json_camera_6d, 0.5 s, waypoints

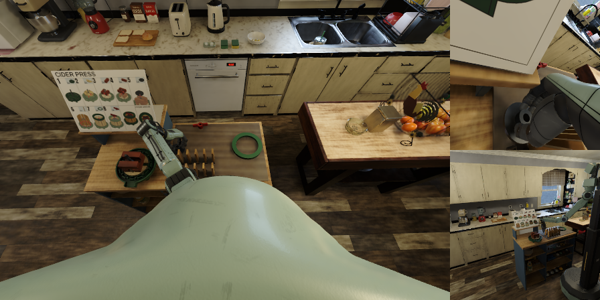R -291 -21 999, 0 67 74, 61 -59 53, 26, tips 20 36 148, 28 80 149, 5 82 150, -16 76 145. Base. Camera 1743, 0 -50 -87
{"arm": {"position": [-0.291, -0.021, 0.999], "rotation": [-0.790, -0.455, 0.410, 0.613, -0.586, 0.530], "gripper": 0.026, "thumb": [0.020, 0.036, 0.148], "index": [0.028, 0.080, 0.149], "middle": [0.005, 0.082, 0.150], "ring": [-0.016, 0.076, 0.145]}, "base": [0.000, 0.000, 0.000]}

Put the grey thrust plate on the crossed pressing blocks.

{"arm": {"position": [-0.294, -0.059, 0.930], "rotation": [-0.789, -0.456, 0.412, 0.614, -0.594, 0.520], "gripper": 0.011, "thumb": [0.022, 0.057, 0.141], "index": [0.027, 0.066, 0.146], "middle": [0.006, 0.073, 0.147], "ring": [-0.016, 0.076, 0.145]}, "base": [0.000, 0.000, 0.000]}
